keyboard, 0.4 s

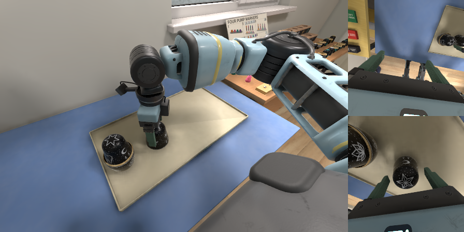R -58 337 278, 0 100 0, 10 0 100, 93. L -327 73 9, 0 100 0, 83 0 56, 110. Base. Head -34 45. Camera 398, 0 71 71, 100 0 0

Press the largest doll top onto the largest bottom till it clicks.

R> f36
